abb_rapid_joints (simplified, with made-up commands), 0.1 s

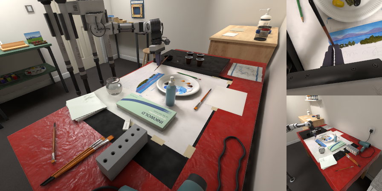R joints -62 86 82 107 97 93 131, 752 72 80, 15 -1 -99, 8 -100 2, 5. Torso joints 525. Base. Camera 1240 -641 417, -55 61 -56, 76 64 -4
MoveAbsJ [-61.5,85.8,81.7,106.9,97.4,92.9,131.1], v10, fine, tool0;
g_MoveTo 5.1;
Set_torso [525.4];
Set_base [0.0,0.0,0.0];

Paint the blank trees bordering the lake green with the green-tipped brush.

MoveAbsJ [-60.0,85.9,81.9,105.2,97.7,92.7,131.2], v80, fine, tool0;
g_MoveTo 0.0;
Set_base [0.2,0.0,0.0];
